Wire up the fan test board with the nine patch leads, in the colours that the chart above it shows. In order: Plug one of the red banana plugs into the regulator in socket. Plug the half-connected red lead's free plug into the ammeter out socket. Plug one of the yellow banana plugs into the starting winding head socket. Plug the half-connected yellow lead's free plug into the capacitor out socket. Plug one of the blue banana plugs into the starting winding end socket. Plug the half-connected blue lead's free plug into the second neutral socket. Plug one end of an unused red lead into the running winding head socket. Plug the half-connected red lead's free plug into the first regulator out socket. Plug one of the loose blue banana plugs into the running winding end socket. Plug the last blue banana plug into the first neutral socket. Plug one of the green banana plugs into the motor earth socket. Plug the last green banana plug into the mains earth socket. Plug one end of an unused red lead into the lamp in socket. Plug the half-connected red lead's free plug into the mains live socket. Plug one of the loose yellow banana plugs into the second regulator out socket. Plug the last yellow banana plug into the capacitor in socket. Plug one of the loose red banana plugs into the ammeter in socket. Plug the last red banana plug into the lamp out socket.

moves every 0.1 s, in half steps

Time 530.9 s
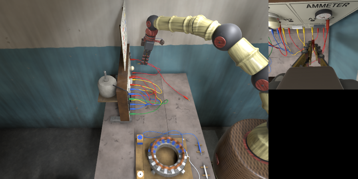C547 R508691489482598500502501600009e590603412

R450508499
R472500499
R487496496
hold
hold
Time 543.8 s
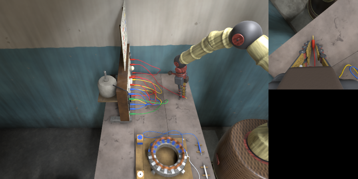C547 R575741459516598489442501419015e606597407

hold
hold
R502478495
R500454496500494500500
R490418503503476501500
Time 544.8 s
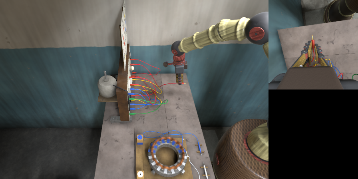C547 R567710462518598506498507400010e610581392

R458414511509420500500
R452428507510420502500
R446444505508420503500
R439456505507418505500
R432468504506418508500
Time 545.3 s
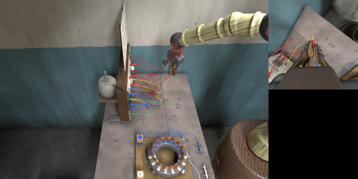C547 R553693464504597524566515426010e614574382

R429478503506420508500
R427486502505420509500
R426492500503418510500
R431494502501418511500
R437496504501420511500
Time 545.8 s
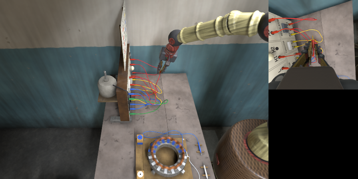C547 R535690465482596522596522484010e613575384

R445496506498420510500
R451498505498418510500
R456498507496418509500
R462498509493418508500
R469496510493418508500
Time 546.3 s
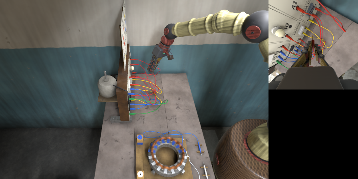C547 R520690468465594495575531559010e606583397

R473498509492420506500
R474498507491420505500
R472500508491420505500
R456506507493430504500
R442514506494446501500
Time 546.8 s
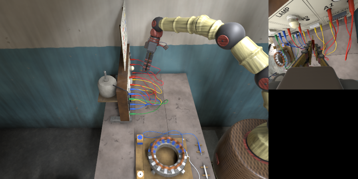C547 R512690471474591468522538590010e593604415

R441514499496470500500
R451510496498490501500
R470500495
R488496495
R496496497
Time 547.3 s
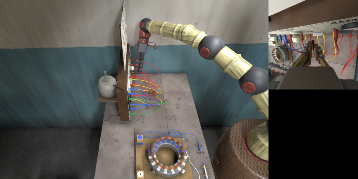C547 R499693471481590461504540591010e583618420

hold
hold
R503498496
hold
hold
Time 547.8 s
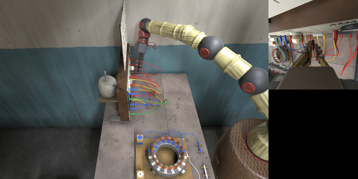C547 R499693472480590461504540591010e583619420

hold
R497494495500498500500
R491492496499496498500
R490494494
R491496496
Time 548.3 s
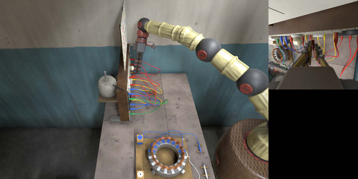C547 R497693471482590460503541591010e581623421

R493494495
R493494495
R494496497
R498496496
hold
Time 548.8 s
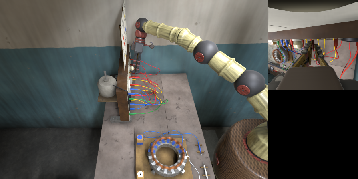C547 R494692472482590460503541591010e579626421

hold
hold
hold
R497496495
R489496497
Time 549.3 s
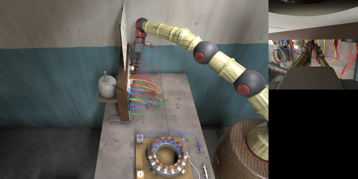C547 R494692472482590460503541591010e579626421

R484496499499500503500
R482494500501502506500
R479494502501506515500
R480492501503510523500
R486492503503508519500
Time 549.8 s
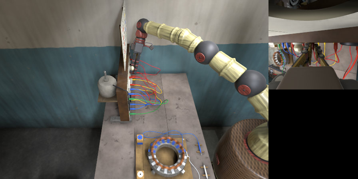C547 R492692472474588460502542591010e579627422

R490490503504506512500
hold
hold
R496494500502502504513
R501496497501500502500
R503496496
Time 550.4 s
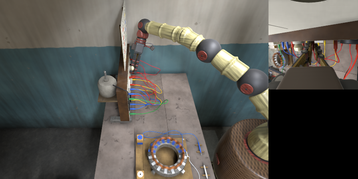C547 R492692472473588460502542591009e581624421

hold
hold
hold
hold
hold
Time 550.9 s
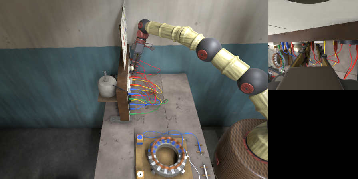C547 R491693472472588461502542591022e581622421

R514482502500500500540
R531468507502500499540
R557452502504500500540
R582446489509500500540
R596446477513500500540
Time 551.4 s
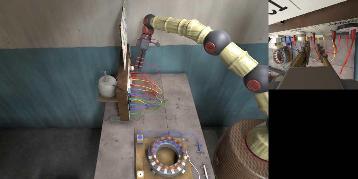C547 R502685472472589463502539592028e589608417

R596454468515500499540
R595462466515500499540
R601462465517500498540
R610458465520500499540
R617450461522500500540
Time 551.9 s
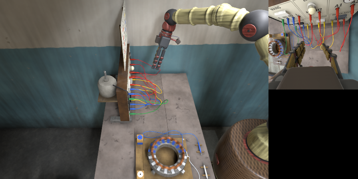C547 R529674464471593478503524597070e611581397

R622448461522500500540
R624448460522500500540
R618452463524498499540
R593460471520498499533
R564470480512500498500
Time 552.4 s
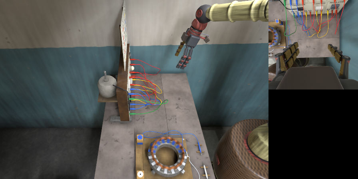C547 R557663455469595497502504600110e634565370

R531486490505500497500
hold
hold
hold
R505494497
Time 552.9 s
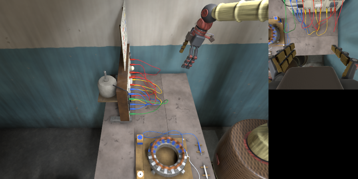C547 R563661453470596501502500600130e637564367

hold
hold
hold
hold
hold
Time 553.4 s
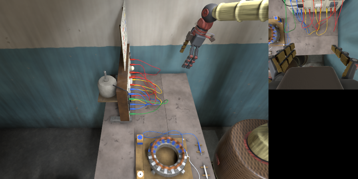C547 R563661453470596501502500600130e637564367

hold
hold
hold
hold
hold
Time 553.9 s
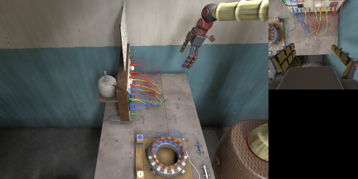C547 R563661453470596501502500600130e637564367

hold
hold
hold
hold
hold
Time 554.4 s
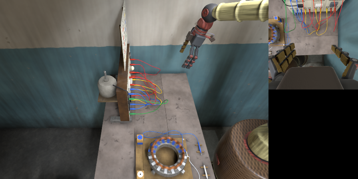C547 R563661453470596501502500600130e637564367

done
